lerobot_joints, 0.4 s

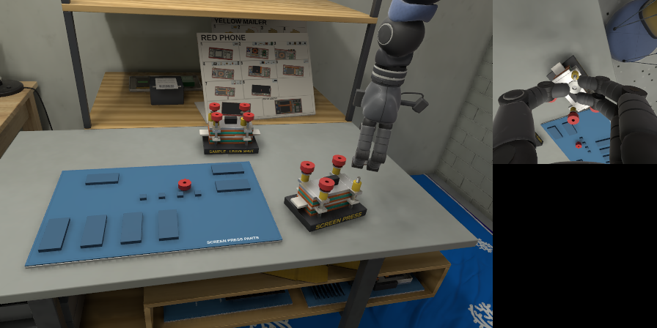R joints 130 56 -130 137 -71 10 36, 527 -318 147, 1 1 -100, -64 77 0, 10, tips 0 -20 159, 15 14 160, -15 13 160. Torso joints 633. Base. Camera 170 295 522, 66 -54 -52, -60 -80 7
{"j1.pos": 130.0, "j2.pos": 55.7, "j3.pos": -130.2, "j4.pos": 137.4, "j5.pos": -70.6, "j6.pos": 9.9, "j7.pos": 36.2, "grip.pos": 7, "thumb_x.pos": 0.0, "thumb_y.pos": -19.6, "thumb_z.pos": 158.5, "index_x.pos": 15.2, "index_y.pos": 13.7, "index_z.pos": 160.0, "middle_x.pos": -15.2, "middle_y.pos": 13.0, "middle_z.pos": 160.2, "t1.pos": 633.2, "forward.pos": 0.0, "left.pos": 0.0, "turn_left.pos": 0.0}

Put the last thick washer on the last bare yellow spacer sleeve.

{"j1.pos": 130.0, "j2.pos": 55.8, "j3.pos": -130.3, "j4.pos": 137.4, "j5.pos": -70.8, "j6.pos": 9.8, "j7.pos": 36.1, "grip.pos": 0, "thumb_x.pos": 0.0, "thumb_y.pos": -16.8, "thumb_z.pos": 157.2, "index_x.pos": 15.2, "index_y.pos": 10.9, "index_z.pos": 158.8, "middle_x.pos": -15.2, "middle_y.pos": 10.2, "middle_z.pos": 159.0, "t1.pos": 633.2, "forward.pos": 0.0, "left.pos": 0.0, "turn_left.pos": 0.0}
